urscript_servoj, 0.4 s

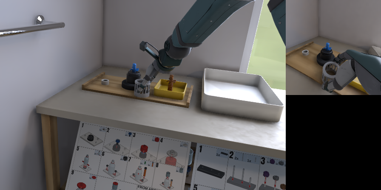R joints 30 33 96 5 44, 661 -307 46, 44 23 -87, 45 -89 0, 66, tips 15 6 124, 21 87 125, 4 87 125. Torso joints 470. Base. Camera 137 364 334, 57 -74 -36, -77 -64 8
servoj([0.5222, 0.5840, 1.6746, 0.0808, 0.7651])
rq_move(80)
set_thumb([0.015, 0.006, 0.124])
set_index([0.021, 0.087, 0.125])
set_middle([0.004, 0.087, 0.125])
set_torso([0.470])
set_base([0.000, 0.000, 0.0000])

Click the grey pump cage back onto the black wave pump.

rq_move(160)
set_thumb([0.016, 0.015, 0.124])
set_index([0.021, 0.077, 0.125])
set_middle([0.004, 0.079, 0.125])
